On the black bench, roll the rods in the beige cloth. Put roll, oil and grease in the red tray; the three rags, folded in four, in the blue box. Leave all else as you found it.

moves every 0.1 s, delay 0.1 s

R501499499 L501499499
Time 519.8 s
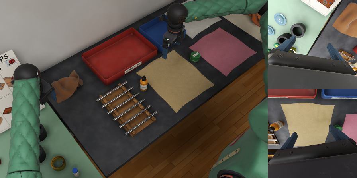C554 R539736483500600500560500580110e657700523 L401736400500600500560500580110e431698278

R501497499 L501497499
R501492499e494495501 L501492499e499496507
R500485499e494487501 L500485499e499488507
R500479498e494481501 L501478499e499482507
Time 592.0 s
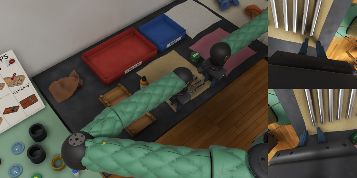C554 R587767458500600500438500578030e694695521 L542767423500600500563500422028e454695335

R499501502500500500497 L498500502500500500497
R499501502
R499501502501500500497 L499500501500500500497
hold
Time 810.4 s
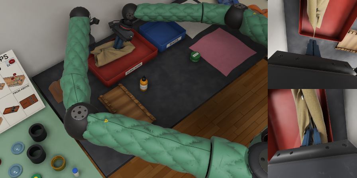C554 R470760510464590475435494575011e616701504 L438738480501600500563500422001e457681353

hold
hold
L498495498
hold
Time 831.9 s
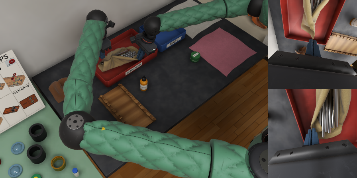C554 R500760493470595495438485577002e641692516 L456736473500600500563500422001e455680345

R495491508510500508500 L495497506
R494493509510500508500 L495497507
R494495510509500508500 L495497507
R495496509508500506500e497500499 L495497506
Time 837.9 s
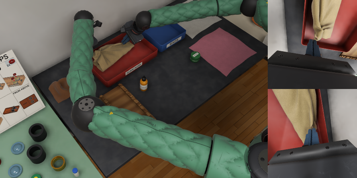C554 R479758519452586518445454570002e632690513 L439749488500600500563500422001e461685362

R503498499498500499500
hold
hold
hold
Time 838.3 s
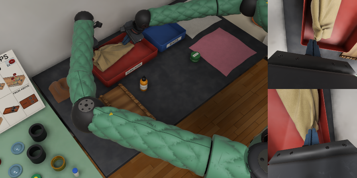C554 R480758519454587515443458571002e632690513 L439750488500600500563500422001e460686362

L502498500
hold
hold
hold
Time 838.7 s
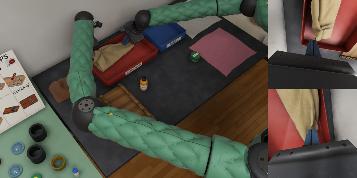C554 R480758519454587515443458571002e632690513 L440750488500600500563500422001e460686362

hold
hold
hold
hold
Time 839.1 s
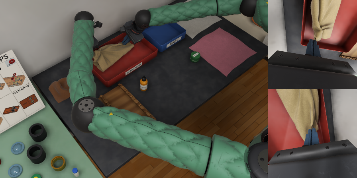C554 R480758519454587515443458571002e632690513 L440750488500600500563500422001e460686362

hold
hold
hold
hold
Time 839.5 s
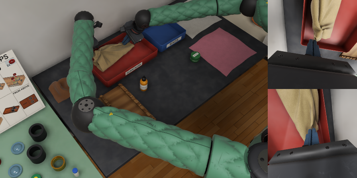C554 R480758519454587515443458571002e632690513 L439750488500600500563500422001e460686362

hold
hold
hold
hold
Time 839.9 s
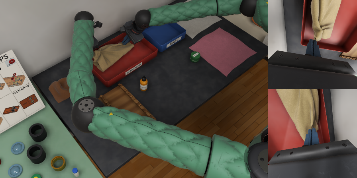C554 R480758519454587515443458571002e632690513 L439750488500600500563500422001e460686362

hold
R501498499500500500520
hold
hold
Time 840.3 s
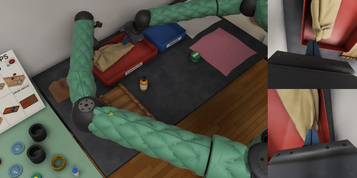C554 R480758518454587515443458571002e632690513 L440750488500600500563500422001e460686362

hold
hold
hold
hold
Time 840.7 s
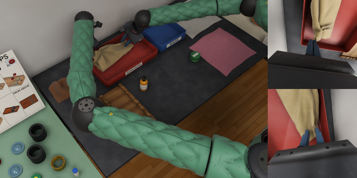C554 R480758518454587515443458571022e631690513 L440750488500600500563500422001e460686362

hold
R502497500
R503495499499500499500
R504491498498500498500
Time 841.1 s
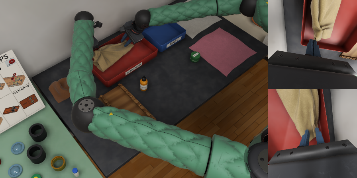C554 R480758518454587515443458571022e632690513 L439750488500600500563500422001e460686362

R503488499497500497500
R501486501495501493500
R498487503493501490500
R496488504492501488500
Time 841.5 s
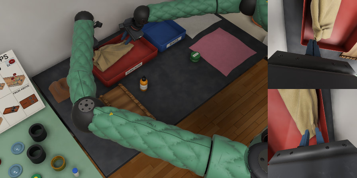C554 R480754518460591511441465573022e629688512 L440750488500600500563500422001e460686362

R495490504492501488500
R494491505492501489500
R493493506492501490500
R492494505493501492500
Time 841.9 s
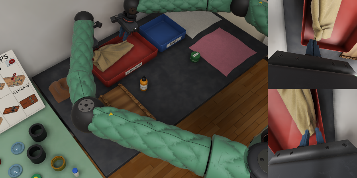C554 R478750521476597499438485577022e618686507 L439750488500600500563500422001e460686362

R493496504494500495500e463505477
R496497503496500497500e470503481
R498498501498500498500
hold
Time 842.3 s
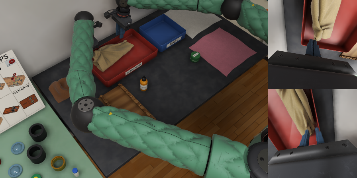C554 R474749523485598490437499578022e607685501 L439750488500600500563500422001e460685362

R501497500
hold
hold
hold
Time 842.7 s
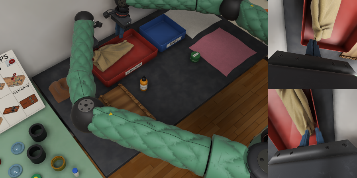C554 R474749523486598489437500578022e606685500 L440750488500600500563500422001e460685362

hold
hold
hold
hold
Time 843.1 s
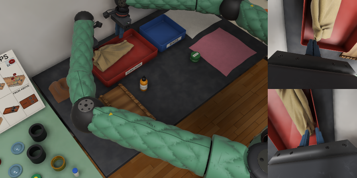C554 R473749523486598489437500578022e606685500 L439750488500600500563500422001e460686362

hold
hold
hold
hold
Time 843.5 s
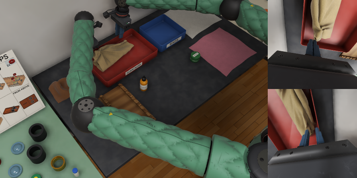C554 R473749523486598489437500578022e606685500 L440750488500600500563500422001e460686362

hold
hold
hold
hold
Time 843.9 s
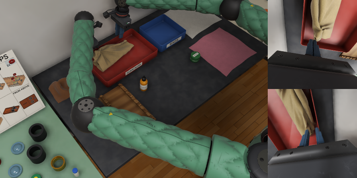C554 R473749523486598489437500578022e606685500 L439750488500600500563500422001e460686362

hold
hold
hold
hold
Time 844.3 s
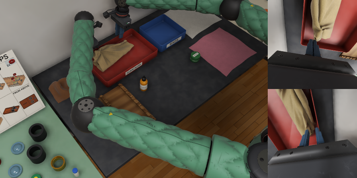C554 R473749523486598489437500578022e606685500 L439750488500600500563500422001e460686362

hold
hold
hold
hold
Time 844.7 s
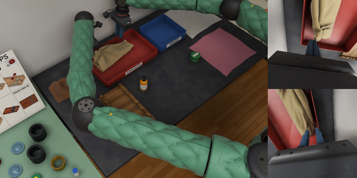C554 R473749523486598489437500578022e606685500 L439750488500600500563500422001e460686362

hold
hold
hold
hold
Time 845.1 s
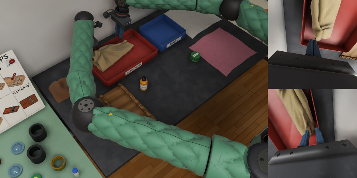C554 R473749523486598489437500578022e606685500 L439750488500600500563500422001e460686362

hold
hold
hold
hold
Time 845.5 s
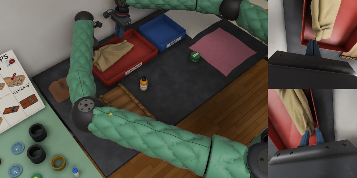C554 R473749523486598489437500578022e606685500 L440750488500600500563500422001e460686362

hold
hold
hold
hold
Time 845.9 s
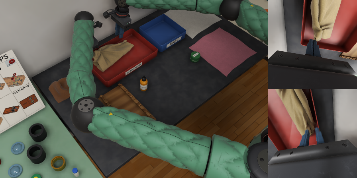C554 R473749523486598489437500578022e606685500 L439750488500600500563500422001e460686362

hold
hold
hold
hold
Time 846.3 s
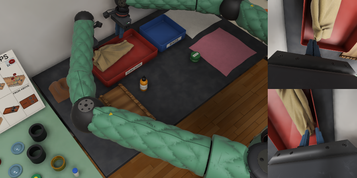C554 R473749523486598489437500578022e606685500 L439750488500600500563500422001e460686362

hold
hold
hold
hold
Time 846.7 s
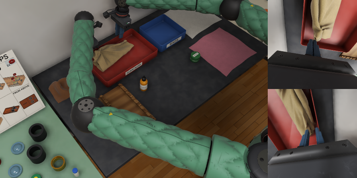C554 R473749523486598489437500578022e606685500 L440750488500600500563500422001e460686362

hold
hold
hold
hold
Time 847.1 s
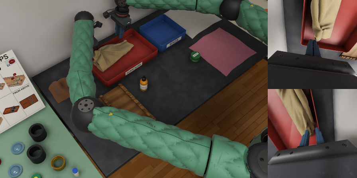C554 R473749523486598489437500578022e606685500 L439750488500600500563500422001e460686362

hold
hold
hold
hold
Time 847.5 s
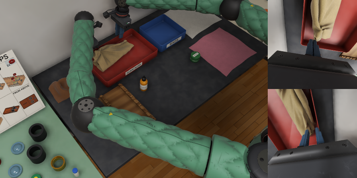C554 R473749523486598489437500578022e606685500 L439750488500600500563500422001e460686362

hold
hold
hold
hold
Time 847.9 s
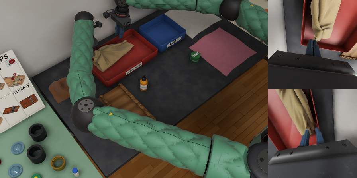C554 R473749523486598489437500578022e606685500 L439750488500600500563500422001e460686362

hold
hold
hold
hold
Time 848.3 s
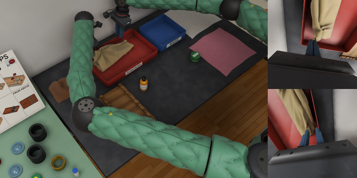C554 R473749523486598489437500578022e606685500 L440750488500600500563500422001e460686362

hold
hold
hold
hold
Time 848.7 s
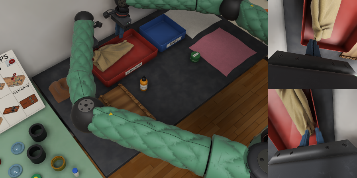C554 R473749523486598489437500578022e606685500 L439750488500600500563500422001e460686362

hold
hold
hold
hold
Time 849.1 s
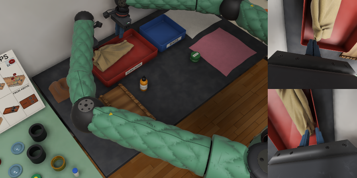C554 R473749523486598489437500578022e606685500 L440750488500600500563500422001e460686362

hold
hold
hold
hold
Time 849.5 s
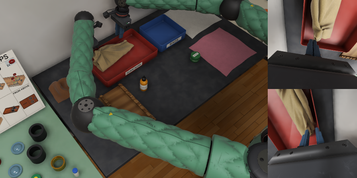C554 R473749523486598489437500578022e606685500 L439750488500600500563500422001e460686362

hold
hold
hold
hold
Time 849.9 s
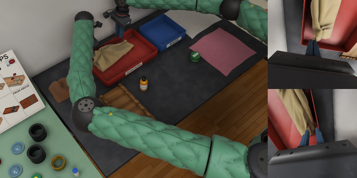C554 R473749523486598489437500578022e606685500 L439750488500600500563500422001e460686362

hold
hold
hold
hold
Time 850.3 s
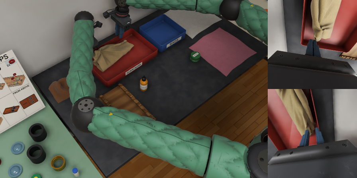C554 R473749523486598489437500578022e606685500 L440750488500600500563500422001e460686362

hold
hold
hold
hold
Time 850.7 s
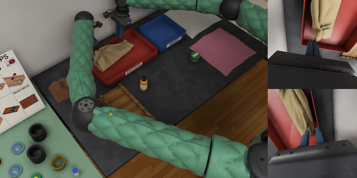C554 R473749523486598489437500578022e606685500 L439750488500600500563500422001e460686362

hold
hold
hold
hold
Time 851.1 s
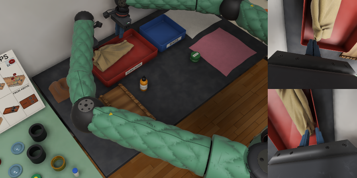C554 R473749523486598489437500578022e606685500 L440750488500600500563500422001e460686362

hold
hold
hold
hold
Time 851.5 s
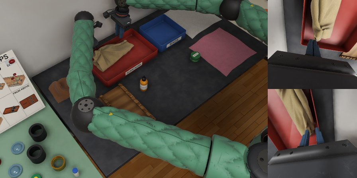C554 R473749523486598489437500578022e606685500 L439750488500600500563500422001e460686362

hold
hold
hold
hold
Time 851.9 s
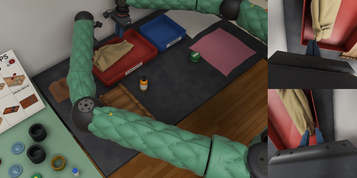C554 R473749523486598489437500578022e606685500 L439750488500600500563500422001e460686362

hold
hold
hold
hold
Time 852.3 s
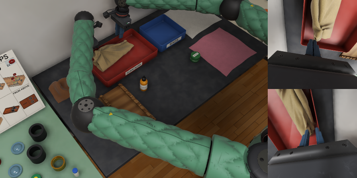C554 R473749523486598489437500578022e606685500 L440750488500600500563500422001e460686362

hold
hold
R502498500500499501500
R502499500500497502500
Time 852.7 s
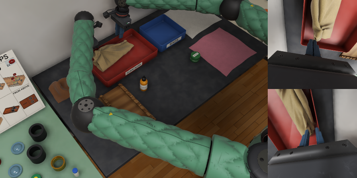C554 R473749523486598489437500578022e606685500 L439750488500600500563500422001e460686362

R502499500500493503500
R503500500500490504500
R504500501500488505500
R504501501500487505500
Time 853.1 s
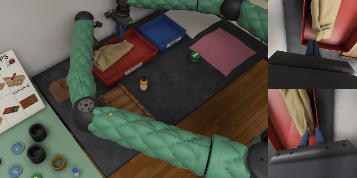C554 R474749523483598488430497571022e608686501 L440750488500600500563500422001e460686362

R503500500500487506500
R503500500501487507500
R504500501501486506500
R503500500500486506500
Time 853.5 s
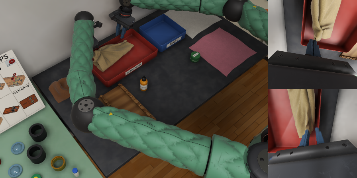C554 R474750523477596485418490556022e612690504 L439750488500600500563500422001e460686362

R503500499500486506500e492509495
R504500500500486506500
R503499501500488506500
R503500500500490505500
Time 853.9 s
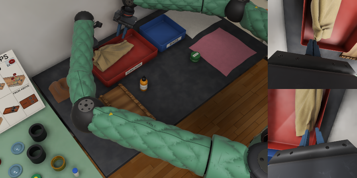C554 R475751524473594479409482537022e615692505 L439750488500600500563500422001e460686362

R503499500501493503500
R503499500500496502500
R502499499500498501500
hold
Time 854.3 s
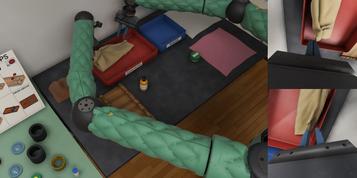C554 R476751524471593477406477526022e616694506 L440750488500600500563500422001e460686362

hold
hold
hold
hold
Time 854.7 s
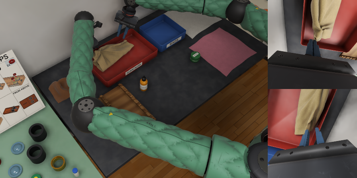C554 R476752524471593477406477526022e616694506 L439750488500600500563500422001e460686362

hold
hold
hold
hold
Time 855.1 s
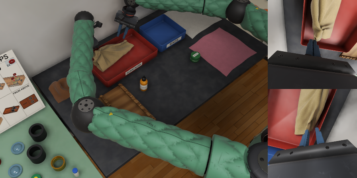C554 R476752524471593477406477526022e616694506 L440750488500600500563500422001e460686362

hold
hold
hold
hold
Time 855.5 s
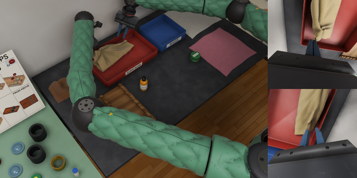C554 R476752524471593477406477526022e616694506 L440750488500600500563500422001e460686362

hold
hold
hold
hold
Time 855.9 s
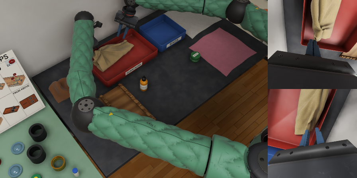C554 R476752524471593477406477526022e616694506 L440750488500600500563500422001e460686362

hold
hold
hold
hold
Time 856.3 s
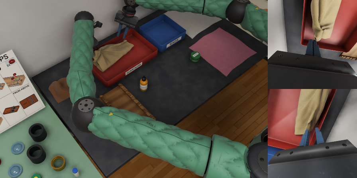C554 R476752524471593477406477526022e616694506 L439750488500600500563500422001e460686362

hold
hold
hold
hold
